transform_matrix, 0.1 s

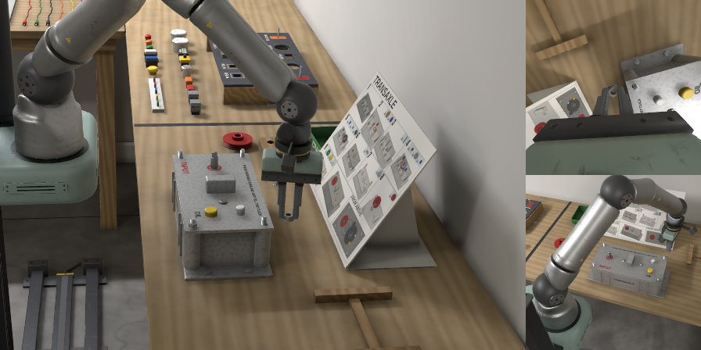R 504 -340 133, 1 0 -100, -98 21 -1, 16. Camera 173 -1766 957, 17 87 -46, 99 -16 6
matrix: -0.206 -0.979 0.008 0.504 -0.979 0.206 -0.005 -0.340 0.003 -0.009 -1.000 0.133; gripper: 0.016

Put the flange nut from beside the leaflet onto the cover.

matrix: 0.141 -0.990 0.000 0.475 -0.990 -0.141 0.000 -0.332 0.000 0.000 -1.000 0.148; gripper: 0.000
